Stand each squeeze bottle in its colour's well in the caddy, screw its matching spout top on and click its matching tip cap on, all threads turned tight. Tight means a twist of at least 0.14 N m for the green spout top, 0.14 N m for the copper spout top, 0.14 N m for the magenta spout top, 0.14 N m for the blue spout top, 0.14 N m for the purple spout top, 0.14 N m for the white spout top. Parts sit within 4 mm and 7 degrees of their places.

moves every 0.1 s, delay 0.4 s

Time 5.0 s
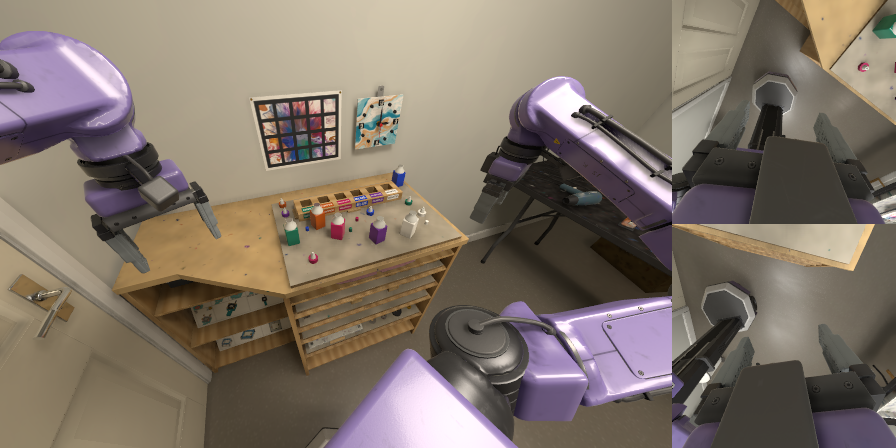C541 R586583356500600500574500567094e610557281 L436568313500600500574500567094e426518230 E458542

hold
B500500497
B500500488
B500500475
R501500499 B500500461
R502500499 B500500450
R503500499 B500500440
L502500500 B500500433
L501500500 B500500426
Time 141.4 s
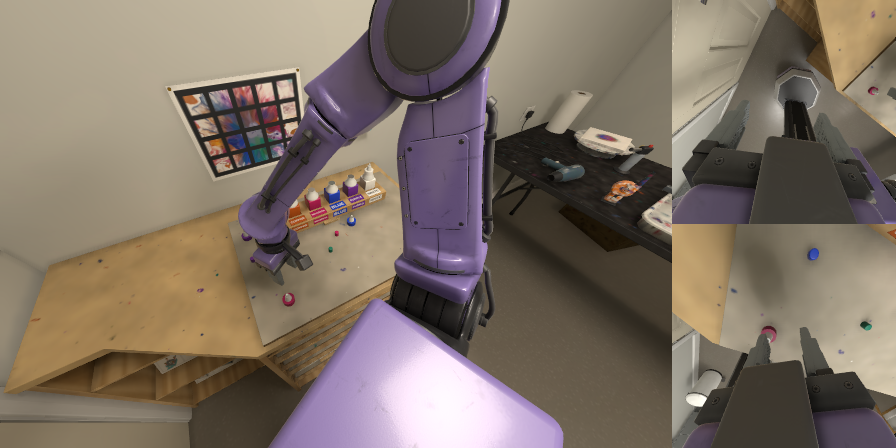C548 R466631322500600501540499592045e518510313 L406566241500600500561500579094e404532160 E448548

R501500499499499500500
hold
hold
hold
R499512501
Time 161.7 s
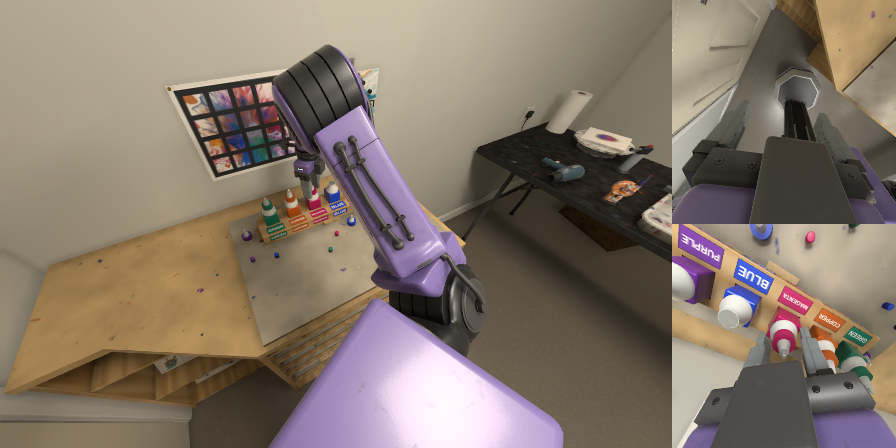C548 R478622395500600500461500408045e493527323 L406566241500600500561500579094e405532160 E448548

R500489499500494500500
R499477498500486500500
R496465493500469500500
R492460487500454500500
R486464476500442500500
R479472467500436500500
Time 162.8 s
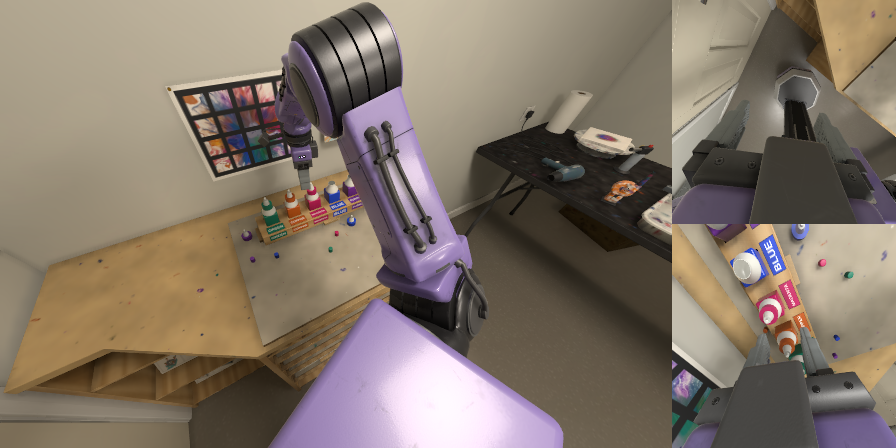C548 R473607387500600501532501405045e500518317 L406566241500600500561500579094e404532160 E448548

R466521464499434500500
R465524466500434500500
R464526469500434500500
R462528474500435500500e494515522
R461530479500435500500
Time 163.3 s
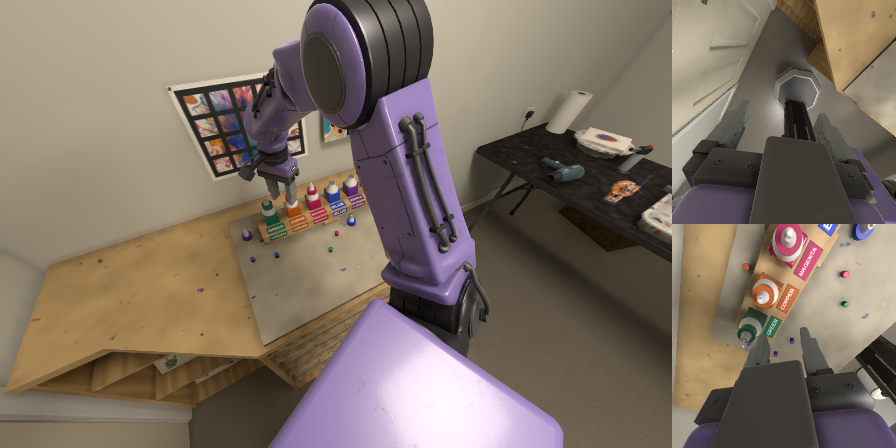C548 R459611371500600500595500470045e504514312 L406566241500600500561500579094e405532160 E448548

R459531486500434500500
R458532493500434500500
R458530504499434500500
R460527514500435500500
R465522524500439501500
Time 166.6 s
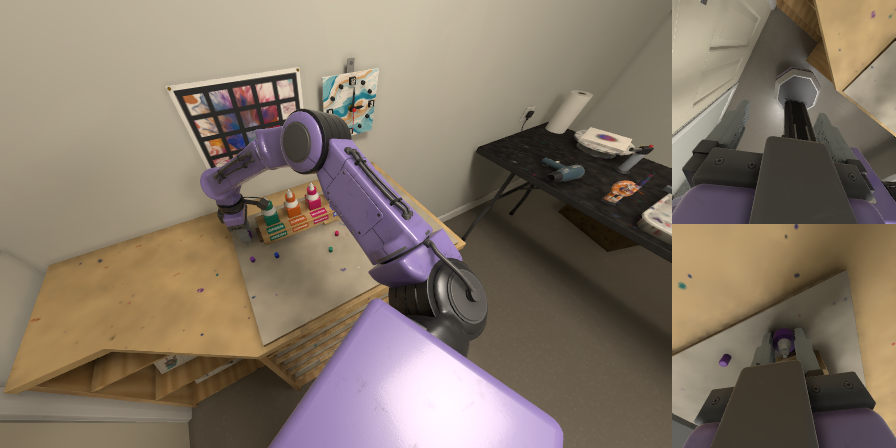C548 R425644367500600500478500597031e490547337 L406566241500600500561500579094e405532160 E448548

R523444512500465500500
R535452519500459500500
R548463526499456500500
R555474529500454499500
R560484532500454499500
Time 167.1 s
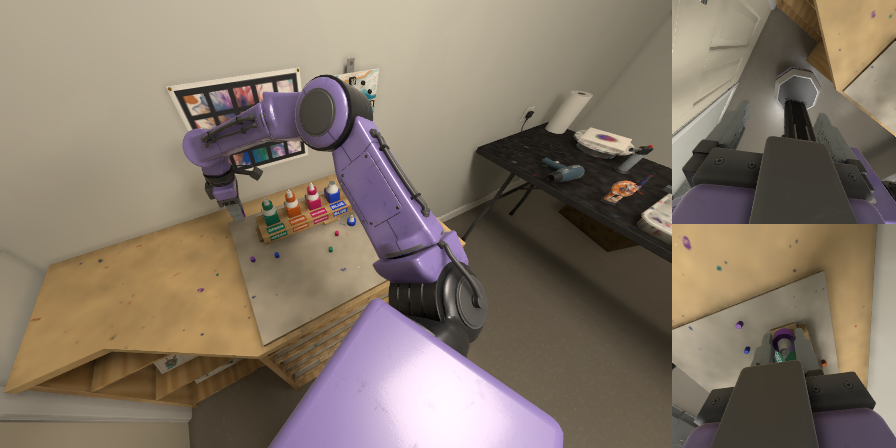C548 R427620369500600500463499593031e497536336 L406566241500600500561500579094e405532160 E448548

R561491532500454499500
R562497533500454499500e558519519
R562500533500454499500e556524517
R562504533500454499500e555528515
R562506533500454499500
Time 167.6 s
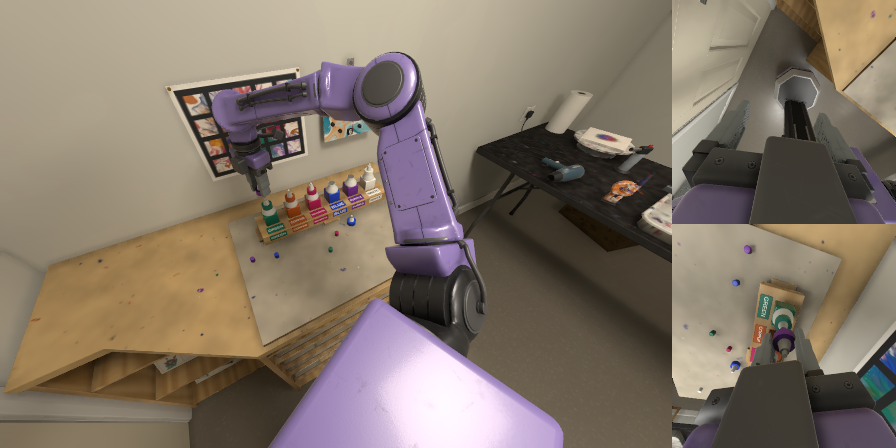C548 R446606379499600500415499553031e518532342 L406566241500600500561500579094e404532160 E448548

R562509533500454499500
R562510533500453499500
R562512533500453499500
R562513533500454499500
R562514533500454499500
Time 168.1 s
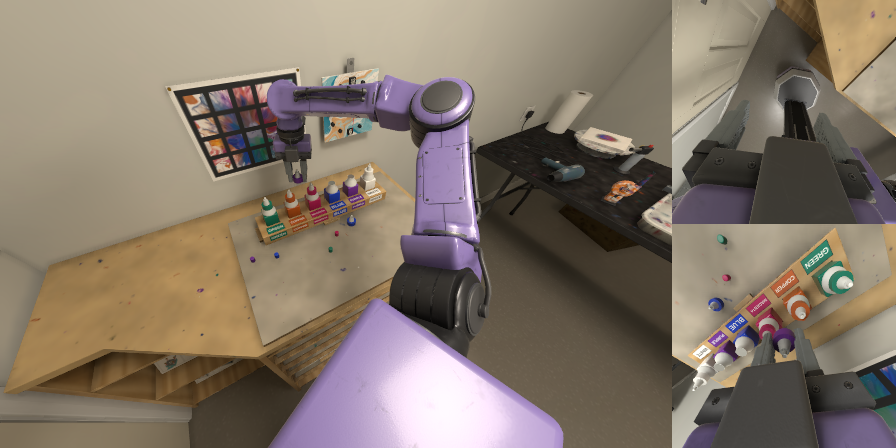C548 R471607392500600500400500490031e541542348 L406566241500600500561500579094e404532160 E448548

R560515532500455499500
R552514527500461499500
R542511522500469500500
R528508515501479500500
R517504509501487500500
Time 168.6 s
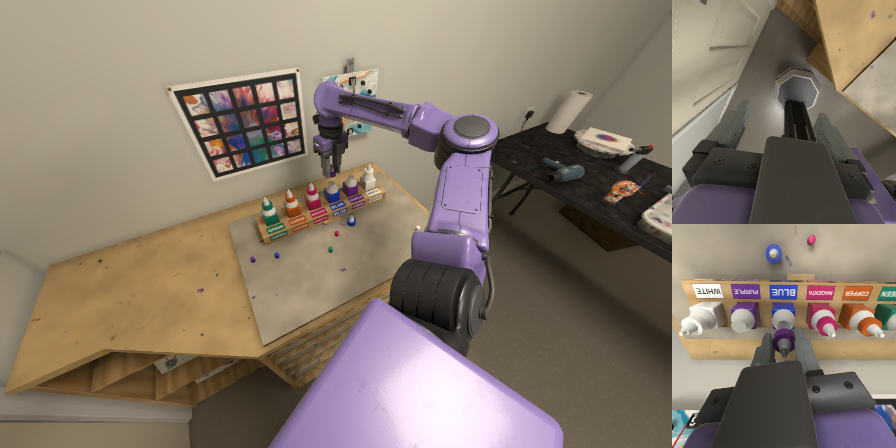C548 R496612406500600500428500431031e557556350 L406567241500600500561500579094e404532160 E448548

R508502504
hold
hold
hold
R500504500
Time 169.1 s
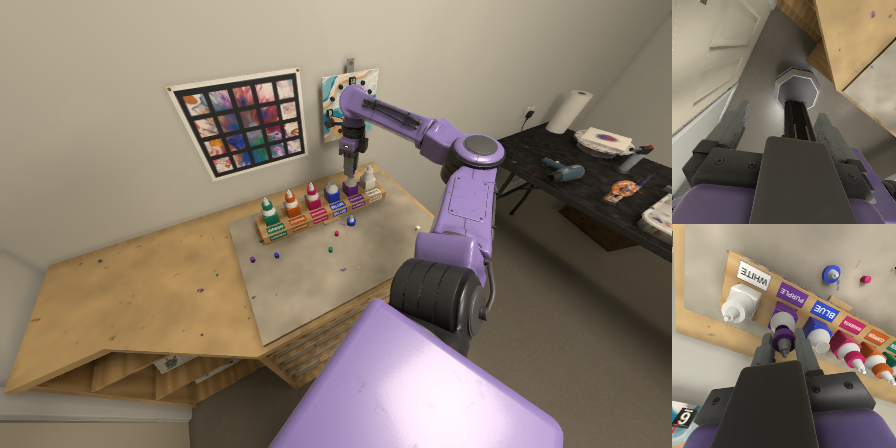C548 R510615413500600500457500410031e564564349 L406567241500600500561500579094e404532160 E448548

R500509499
R500512499
R500513499
R500512500
R500511500
hold
R500504500
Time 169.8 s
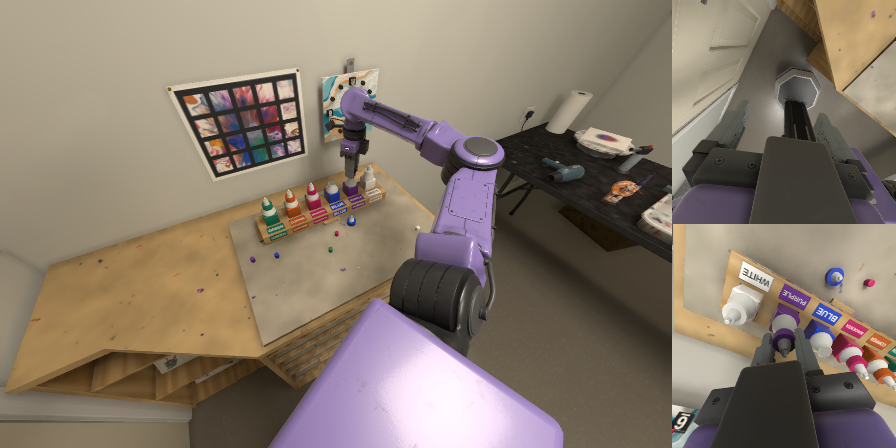C548 R511617413500600500458500409031e565565349 L406567241500600500561500579094e404532160 E448548

hold
hold
hold
R500503500500523500500
R500503500500546500500
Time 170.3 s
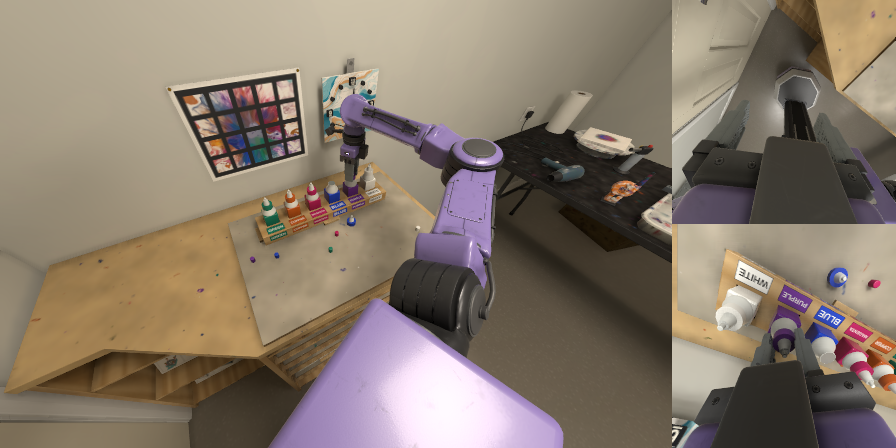C548 R511621413500600500458500409031e565566349 L406567241500600500561500579094e404532160 E448548

R500503500500565500500
R500503500500571500500e499497500
R500503500500574500500
R500502500500574500500
R500502500500574500500e499497500
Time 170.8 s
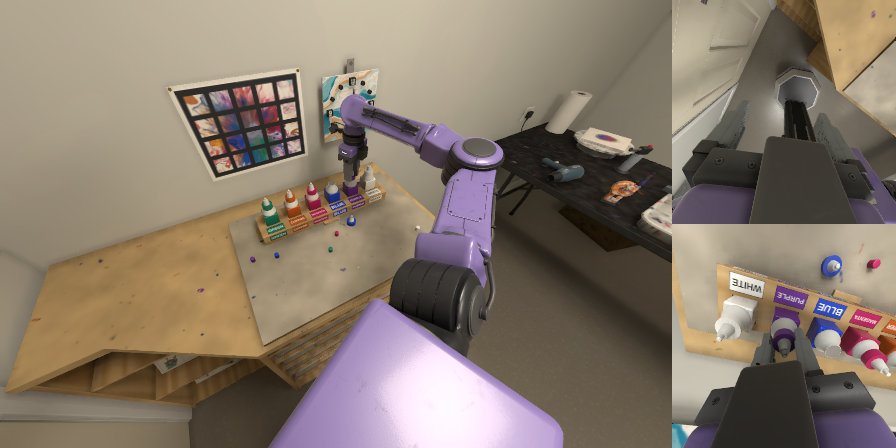C548 R511621413500600500434500425031e565566349 L406567241500600500561500579094e404532160 E448548

R500502500500574500500
R501502500500574500500
R501502500500575500500
R501502500500574500500
R501502500500574500500e497490500
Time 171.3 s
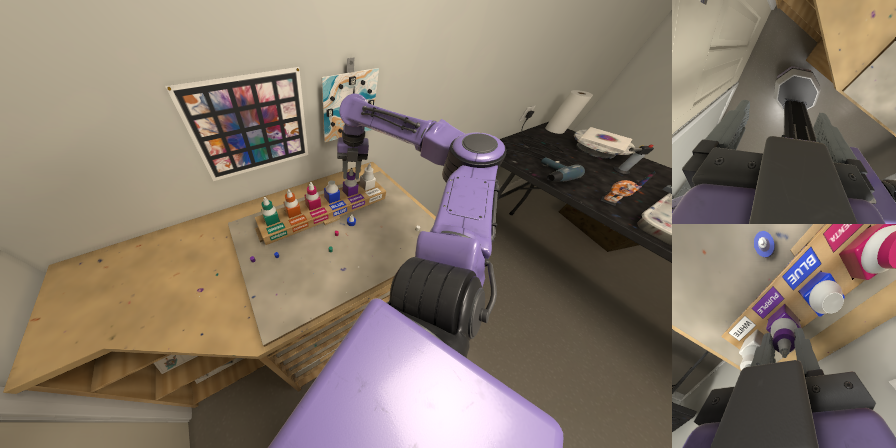C548 R511621413500600500401500517031e564564349 L406566241500600500561500579094e405532160 E448548

R501502500500574500500
R501502500500574500500
R500501500500574500500e494483498
R500501500500575500500
R500501500499575500500e490479498
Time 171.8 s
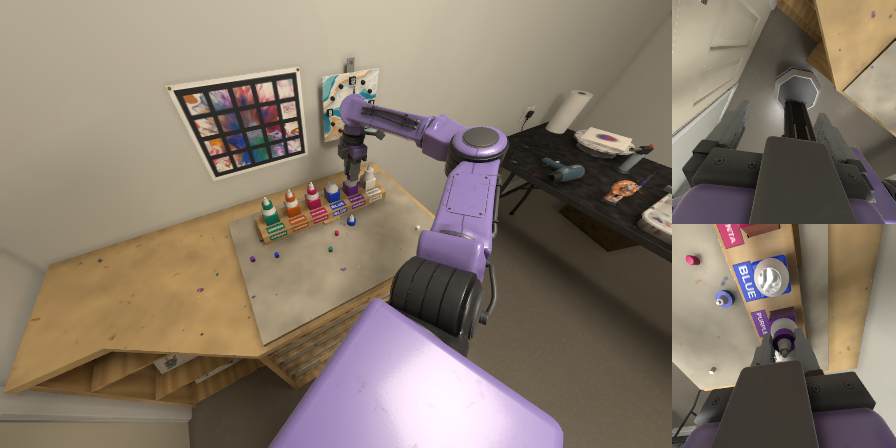C548 R511621413500600500464500593031e564560348 L406566241500600500561500579094e405532160 E448548

R501501500500574500500
R501501500500573500500e487477497
R501501500500573500500
R500501500500573500500e483477496
R500501500500574500500
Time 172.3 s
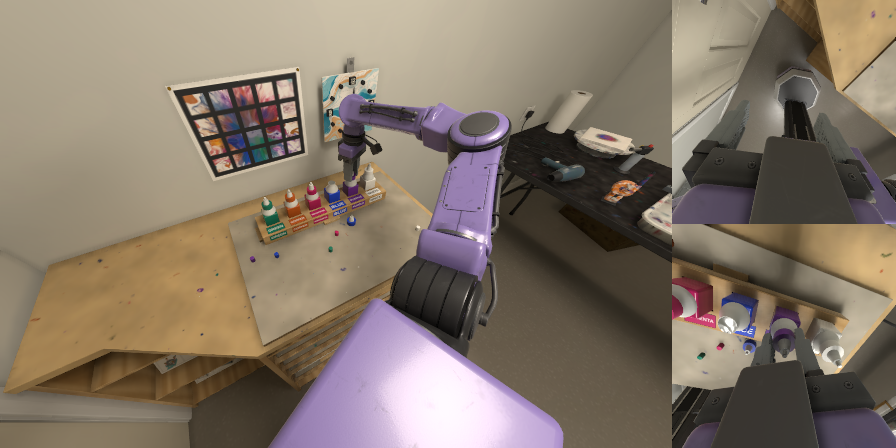C548 R511621413500600500563500577031e561553347 L406566241500600500561500579094e405532160 E448548

R500501500500574500500e480477495
R500501500500573500500
R500500499500573500500e477479495
R500500499500573500500
R500500500500573500500e474482494
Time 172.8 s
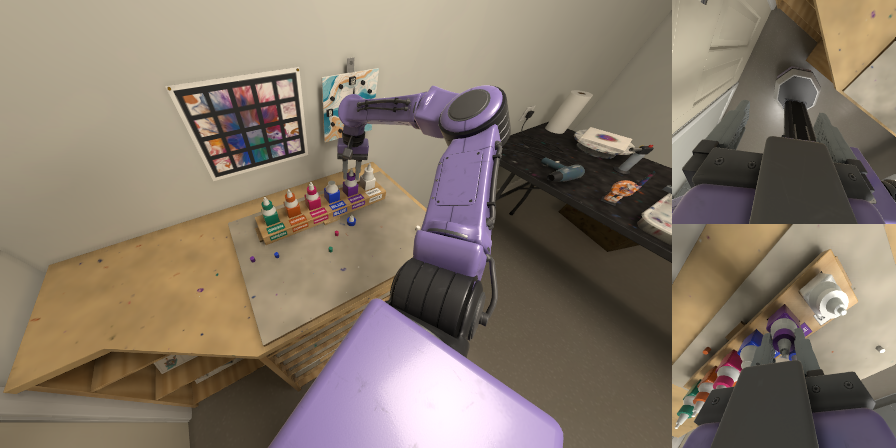C548 R511621413500600500599500485031e555544346 L406566241500600500561500579094e405532160 E448548

R500500500500569500500
R500500500500550500500
R500500500500528500512
hold
hold
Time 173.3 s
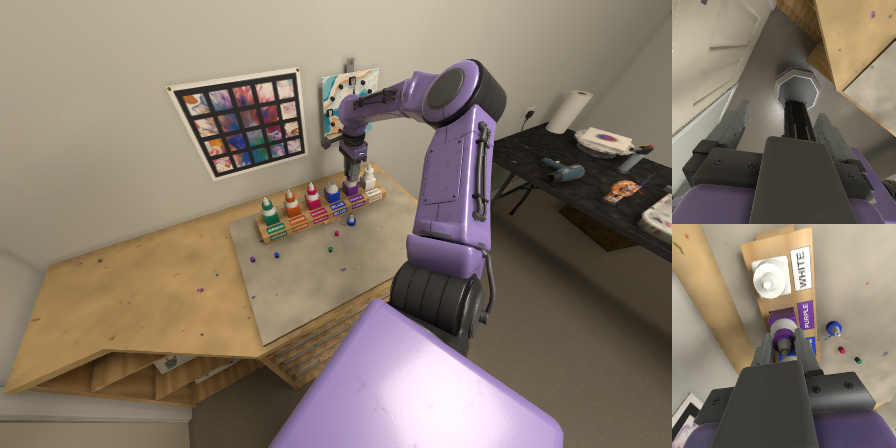C548 R511621413500600500537500407031e545535343 L406566241500600500561500579094e405532160 E448548

hold
hold
hold
R500500500500478500500e511505502
R500500500500455500500
R501500500500437500500e526515505
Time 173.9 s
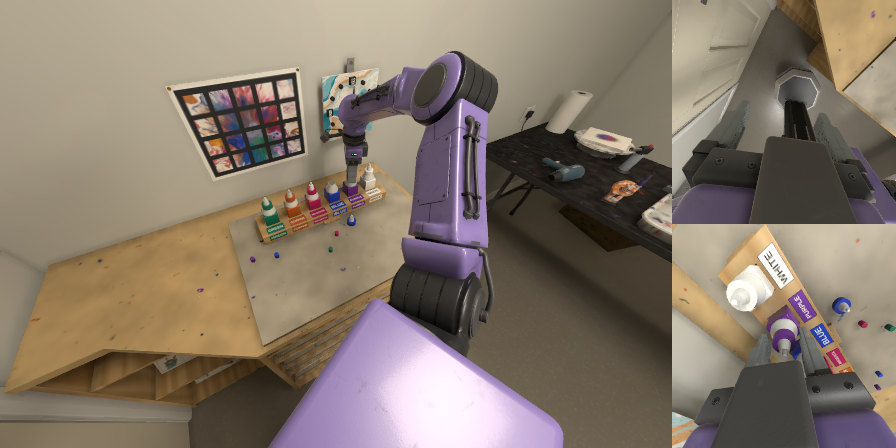C548 R511621413500600500503500400043e540532342 L406566241500600500561500579094e405532160 E448548

R501500500500431500500
R501500500500430500500e527520506
R500500500500430499500
R500500500500429500500e523523506
R500500500500429500500
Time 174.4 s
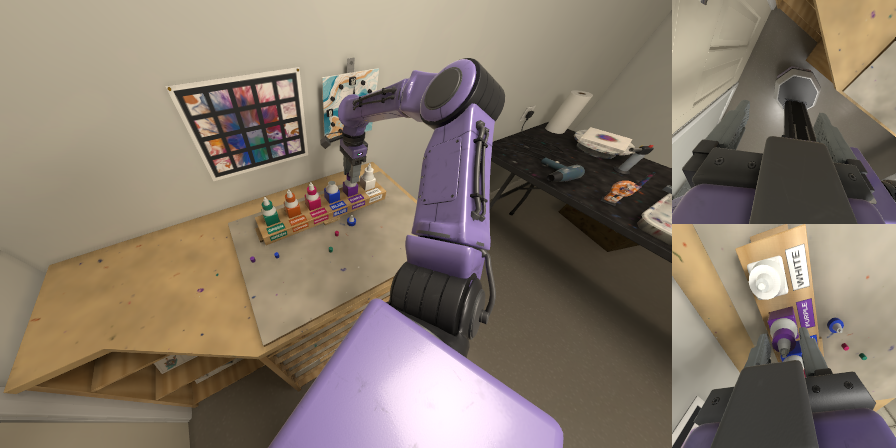C548 R511621413500600500549500413043e545534343 L406566241500600500561500579094e405532160 E448548

R500500500500429500500e520526506
R500500500500430500500
R500500500500430500500e516525505
R500500500500430500500
R500500500500429499500e512524503
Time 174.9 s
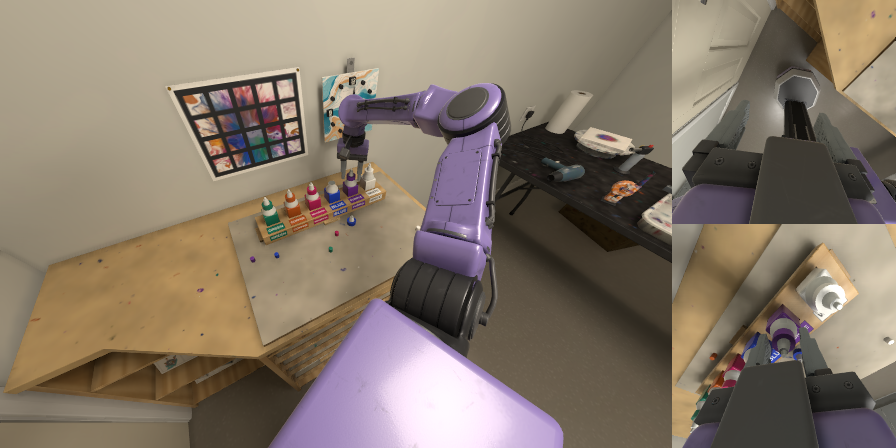C548 R511621413500600500600500495043e555543346 L406566241500600500561500579094e405532160 E448548

R500500500500429499500
R500500500500429500500
R500500500500430500500
R500500500500430500500e506517502
R500500499500429500500
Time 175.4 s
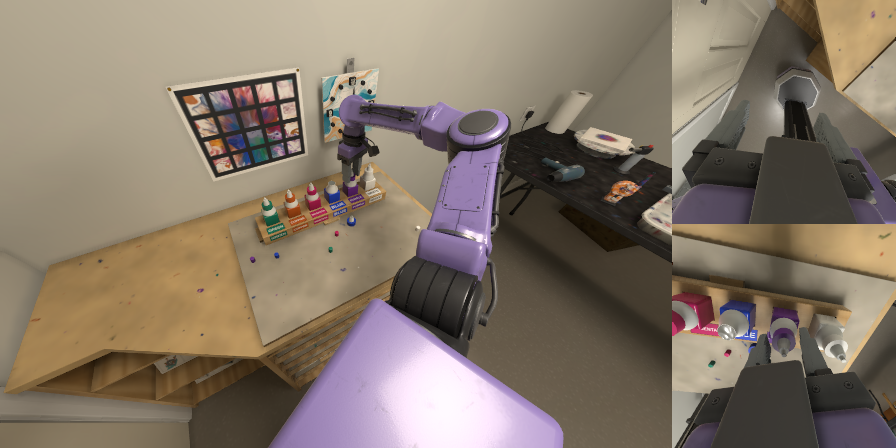C548 R511621413500600500558500581043e561553347 L406566241500600500561500579094e404532160 E448548

R500500500500429500500
R500500500500429499500
R500500500500429499500
R500500500500429500500
R500500500500429500500
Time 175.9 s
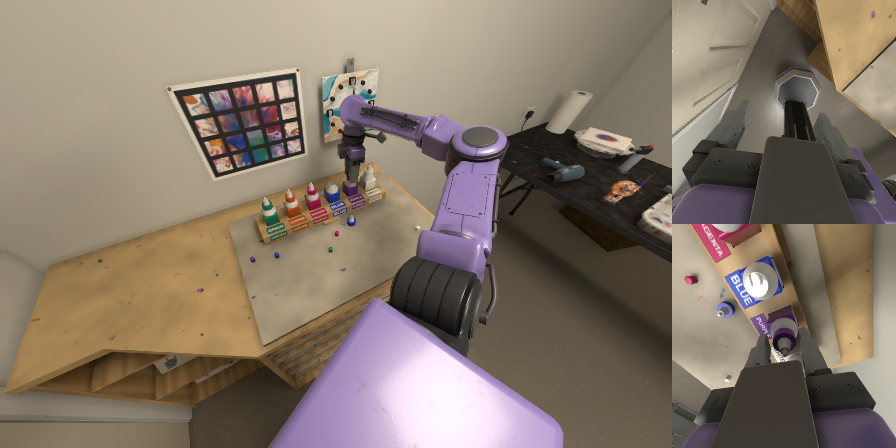C548 R511621413500600500472500596043e564560348 L406566241500600500561500579094e405532160 E448548

R500500500500430500500
R500500500500429500500
R500500500500433500500
R500499500500451500500
hold
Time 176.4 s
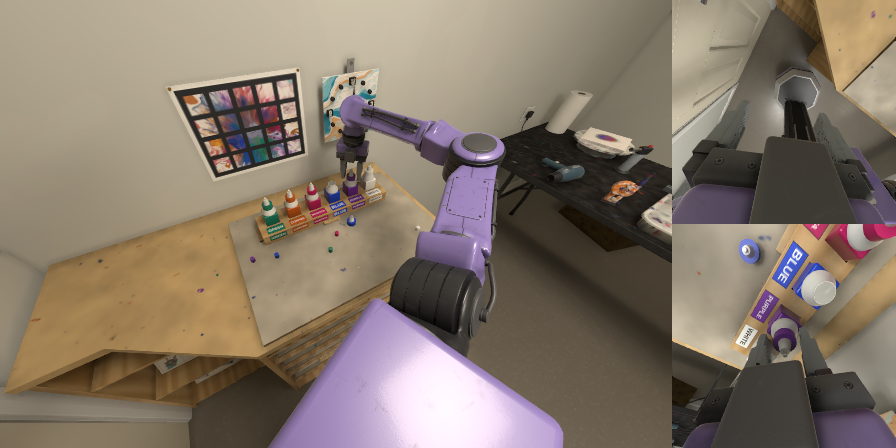C548 R511622413500600500402500518043e564563349 L406567241500600500561500579094e405532160 E448548

hold
R500500499500498500460
R500500499500500500460
R500500500500500500469
hold
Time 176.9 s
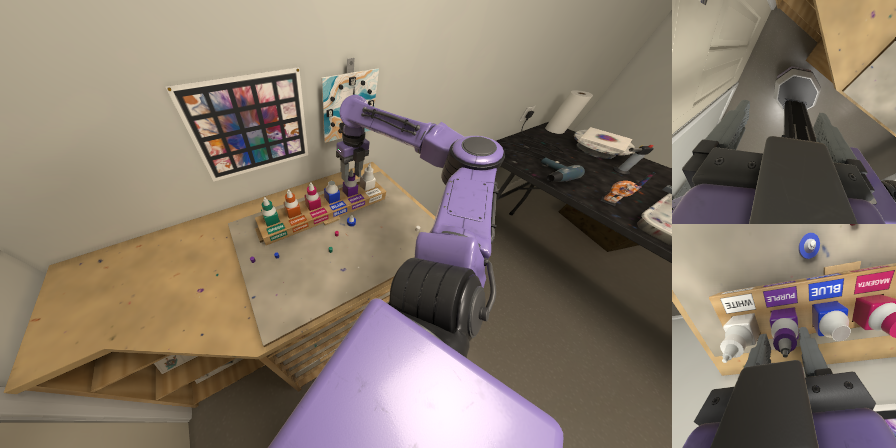C548 R511621413500600500414500449043e565565349 L406567241500600500561500579094e404532160 E448548

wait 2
R500500500500522500500e500502500
R500501500500545500500
R500501500500563500500
R500501500500569500500
R500501500500571500500
R500501500500571500500
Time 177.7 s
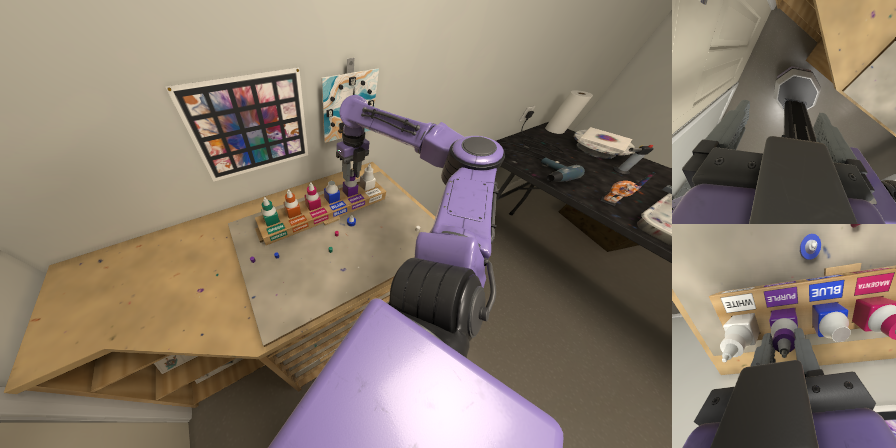C548 R511621413500600500413501451031e565565349 L406567241500600500561500579094e404532160 E448548

R500501500501571500500e500495499
R500501500501571500500
R500501500501571500500
R501501501501571500500
R501501501501571500500e498491499
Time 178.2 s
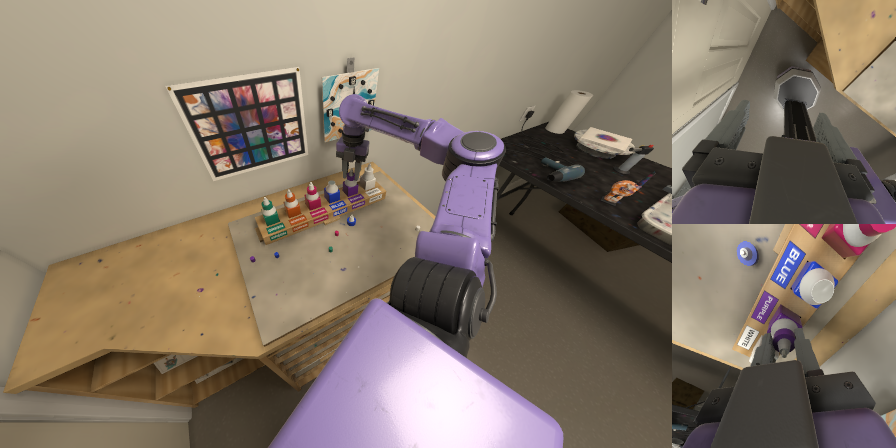C548 R511621413501600499409501542031e564562349 L406566241500600500561500579094e405532160 E448548

R501501501501571500500
R500501501501571500500
R501501501501571500500
R500501501501572500500e492480497
R500501501500572500500
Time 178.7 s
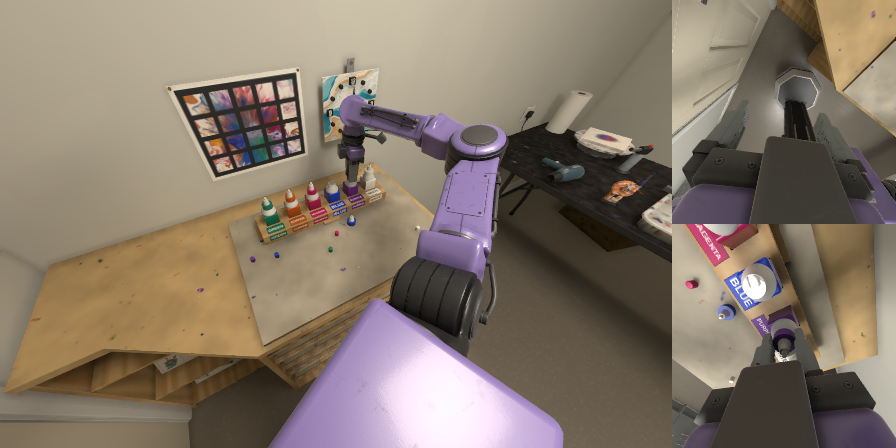C548 R511621413500600500486500599031e563559348 L406566241500600500561500579094e405532160 E448548

R500501500500571499500e488478497
R501501500500571499500
R501501500500571499500e484476496
R501501500500571499500
R501501500500571499500e480477495
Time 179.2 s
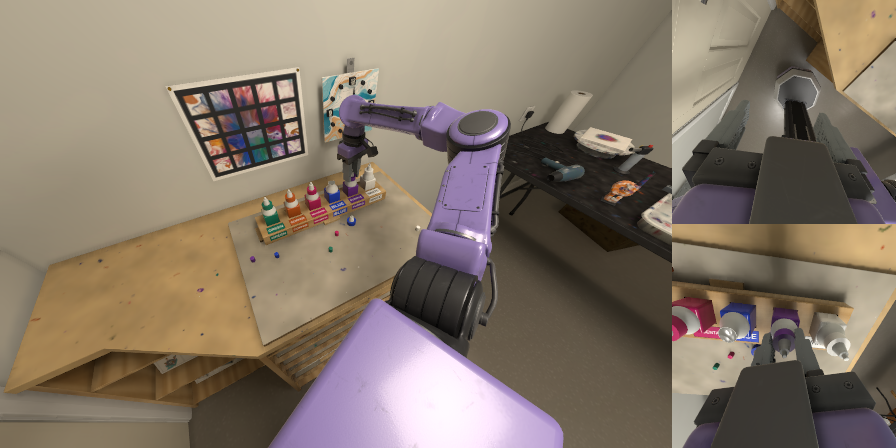C548 R511621413500600500577501564031e560552348 L406566241500600500561500579094e405532160 E448548

R501501500500571499500
R501501500500571499500e477479495
R501501500500571499500
R501501499500571499500e474482495
R500501499500567499500
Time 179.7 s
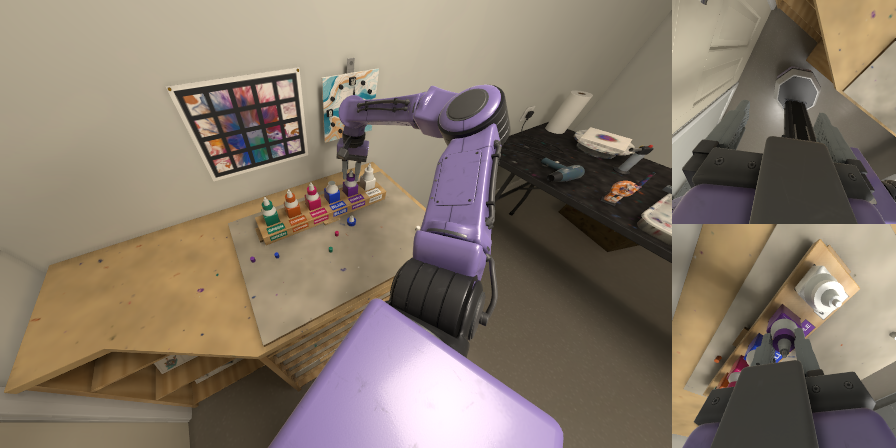C548 R511622413499600500595500469031e554542346 L406567241500600500561500579094e405532160 E448548

R500500499499548499500
R500500500499527499512
hold
R500500500
hold
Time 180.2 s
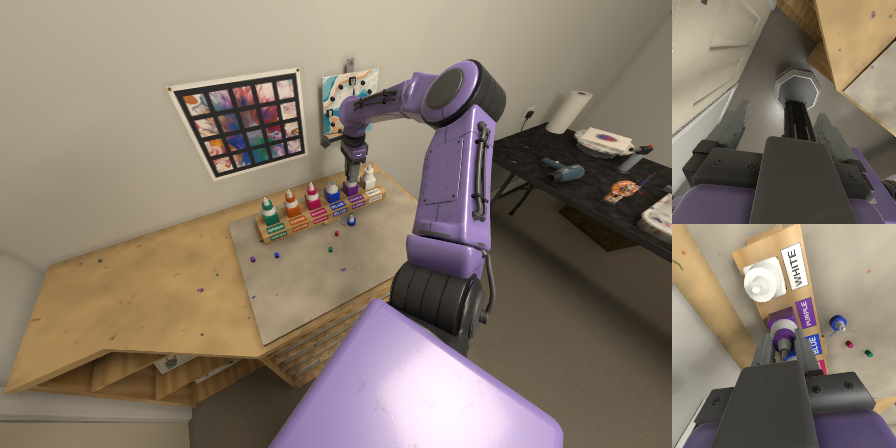C548 R511622413499600501525501403031e544534343 L406566241500600500561500579094e405532160 E448548

hold
hold
hold
R500500500500479500500e511505502
R500500500500457500500
R501500500500440500500
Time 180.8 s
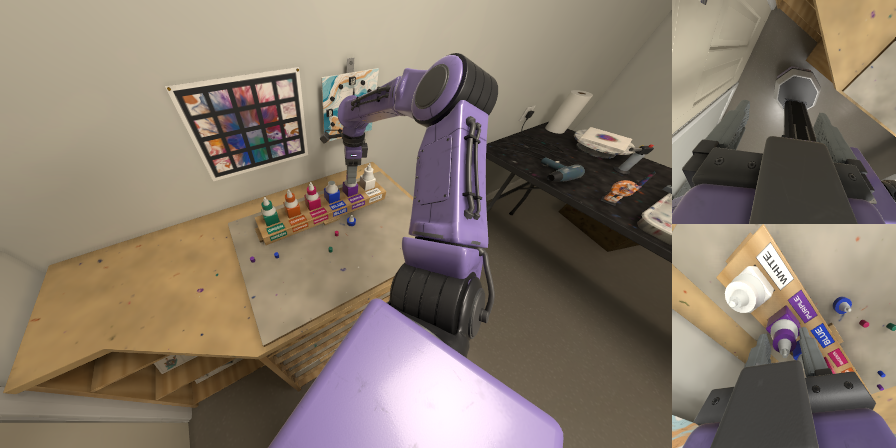C548 R511622413500600500502500400043e541533343 L406566241500600500561500579094e405532160 E448548

R501500500500434500500e525518505
R500500500500433500500
R500500500500433500500e525522505
R500499500500433500500
R500500500500437500500e520521505
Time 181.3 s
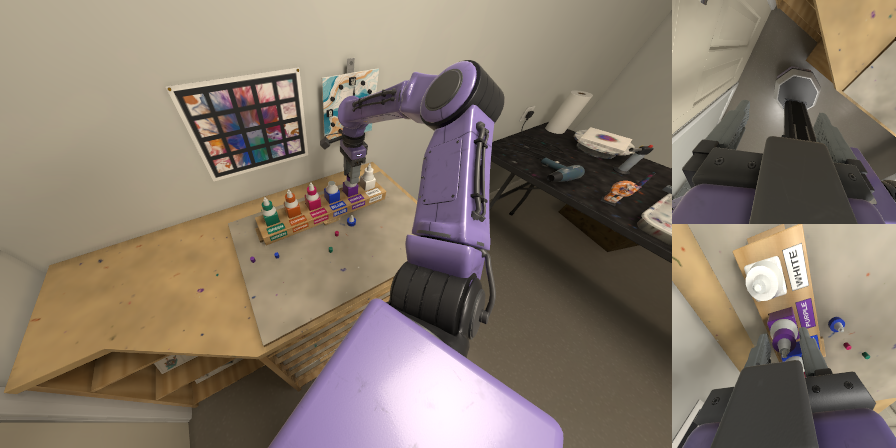C548 R511622413501600500546500411043e545535344 L406567241500600500561500579094e404532160 E448548

R500500500500454500500
R500500500
hold
R500500500500498500460
R500500500500500500460
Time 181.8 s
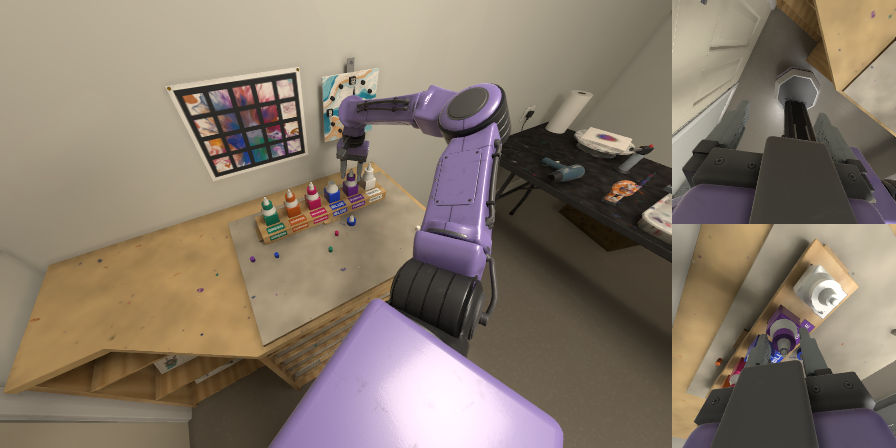C548 R511622413500600500599500484043e555543346 L406566241500600500561500579094e405532160 E448548

R500500500500500500469
hold
hold
hold
R500500500500519500500
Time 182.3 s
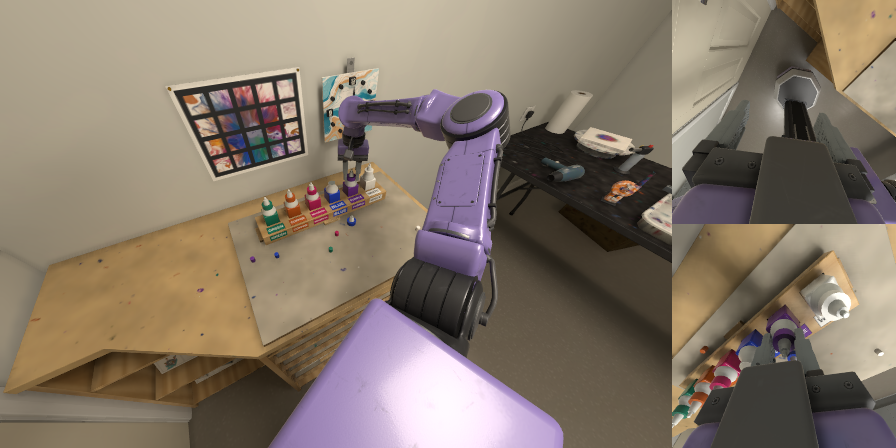C548 R511622413500600500600500498031e557545346 L406566241500600500561500579094e405532160 E448548

R500500500500538500500e490488498
R500500499500553500500
R500500499500558500500e483483496
R500501499500560500500
R500501500500560500500e480484496
R500501500500560500500
R500501500500560500500
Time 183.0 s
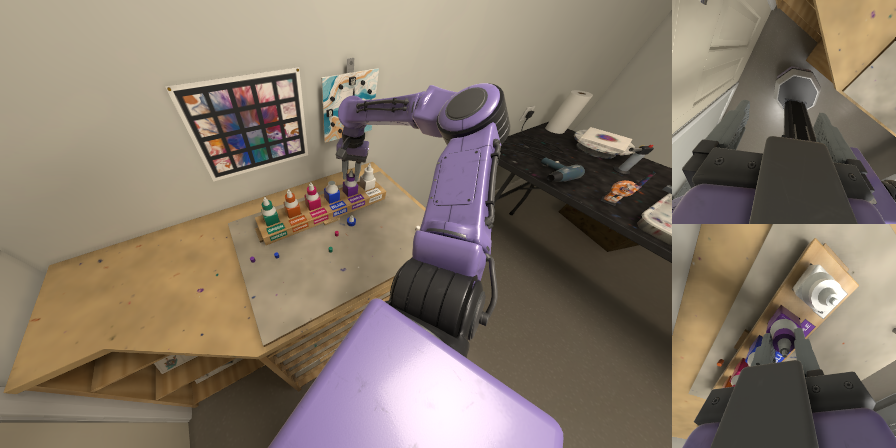C548 R511622413500600500594500467031e554542346 L406567241500600500561500579094e405532160 E448548

R500501500500560500500e478487495
R500500500500557500500
R500500500500541500500
hold
hold
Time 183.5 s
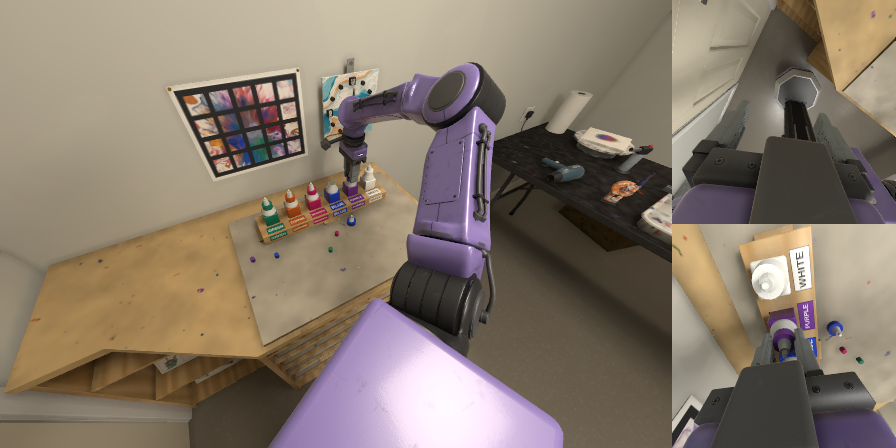C548 R511622413500600500537500407031e545535344 L406567241500600500561500579094e404532160 E448548

hold
hold
R501500499500502500515
hold
hold
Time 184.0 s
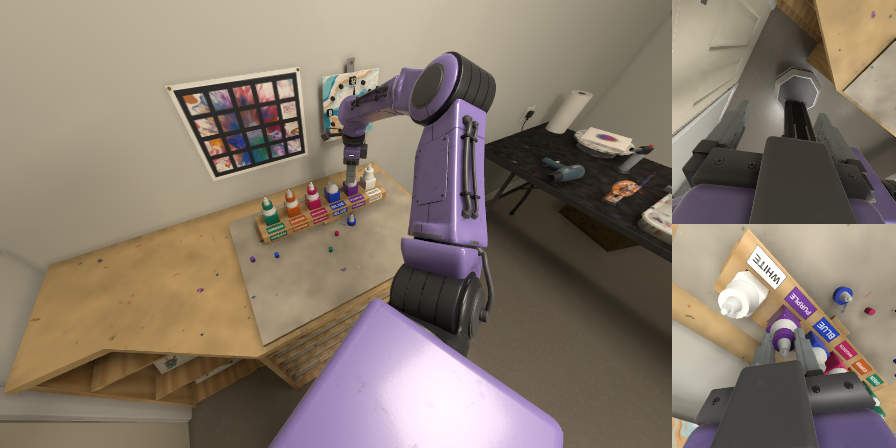C548 R511622413500600500486500401031e539532342 L406566241500600500561500579094e405532160 E448548

hold
hold
hold
R500489500500484500500
R500477498500467500500e516498496
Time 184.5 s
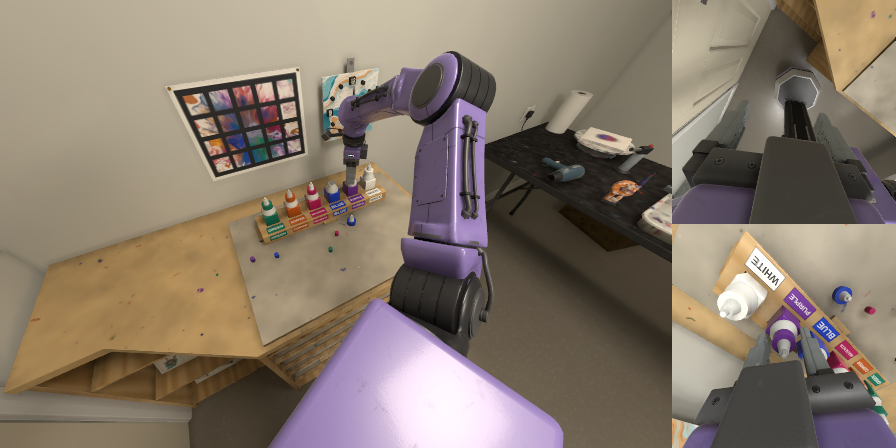C548 R511622413500600500485500401046e539532343 L406566241500600500561500579094e405532160 E448548

R500466495500451500500e525497493
R500463489500442500500e530497491
R500470480500438500500e524490485
R500481471500436500500e514481479
R501499465500436499500e503476476
R500513464500436499500e493475477
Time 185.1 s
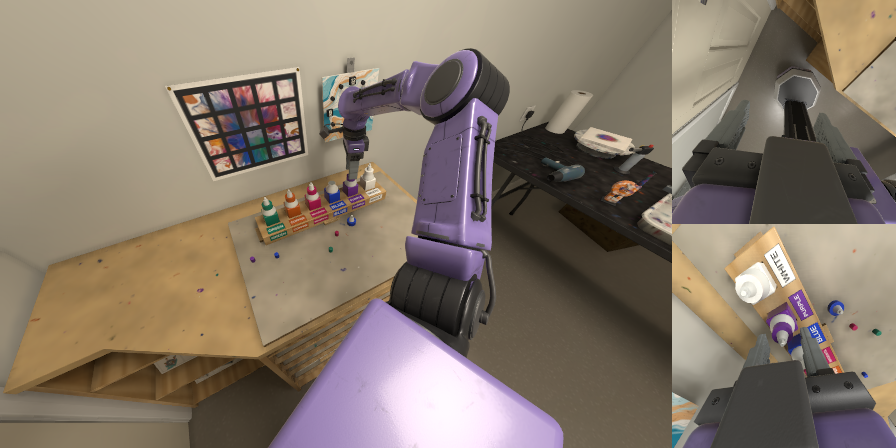C548 R511615412500600500521500402046e543531341 L406566241500600500561500579094e405532160 E448548

R500524465500437499500e489480482
R501530468499437500500e489485487
R501533471499436500500e493491492
R501535473499436500500e497496497
R501535474500436500500e501501501
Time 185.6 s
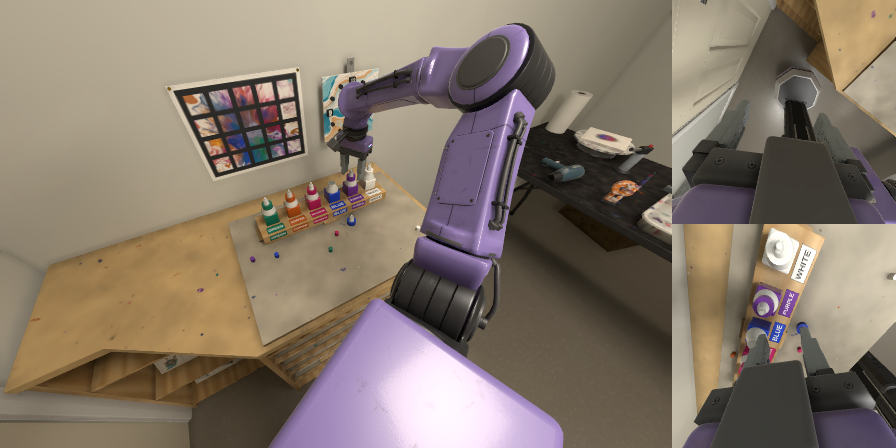C548 R511611401500600501590500456046e549524334 L406566241500600500561500579094e405532160 E448548

R501536475500437500500e504505505
R500534479500441500500e500505506
R500531483500448500500e494504507
R500521489500465500500e493502505
R500511494500481500500e495501502
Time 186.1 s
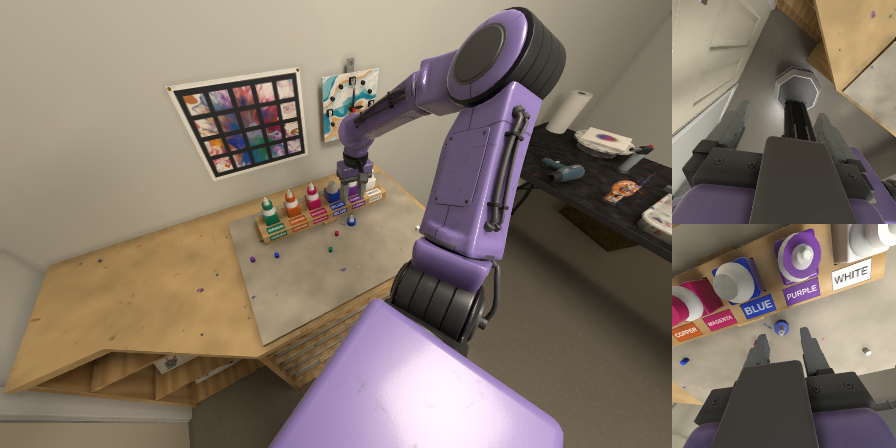C548 R511625389500600500590500543046e546521330 L406566241500600500561500579094e405532160 E448548

Re498501501
hold
hold
hold
R500512500e489503505
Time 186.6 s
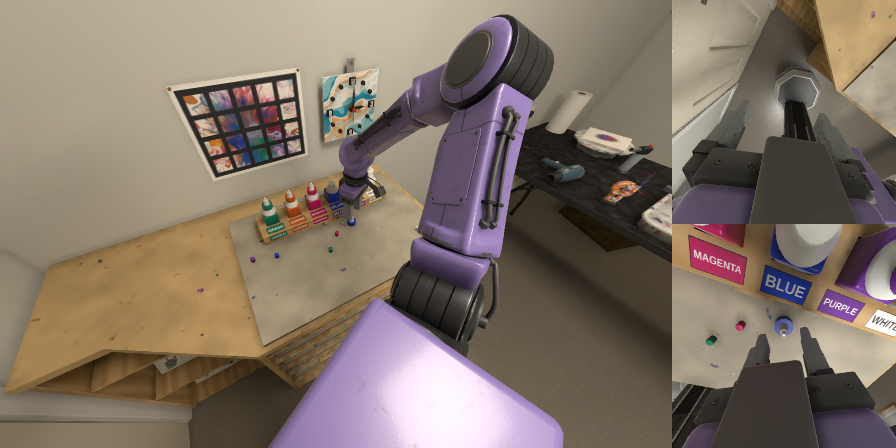C548 R511635383500600500553500585046e545522332 L406567241500600500561500579094e405532160 E448548

R499524500e483507511
R500531500
R500530501
R500521501500500500500
R500512500
R500505499
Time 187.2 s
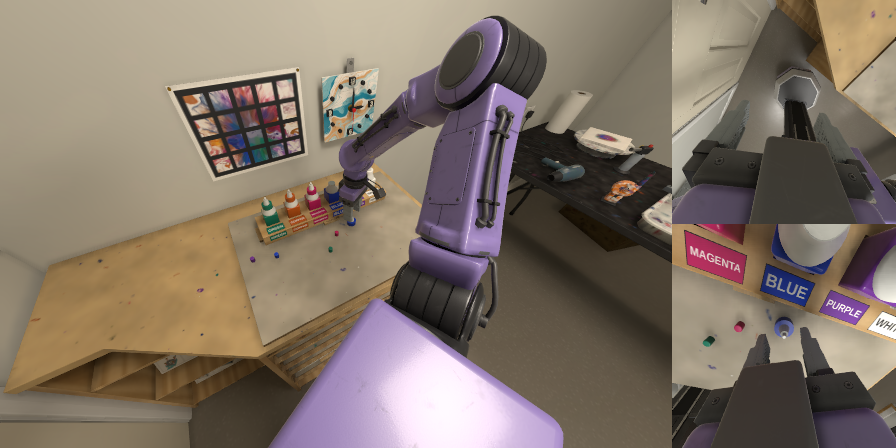C548 R511638383500600500553500585046e542523334 L406566241500600500561500579094e404532160 E448548

hold
hold
R500500500500500500460
R500500500500500500460
R500500500500500500460
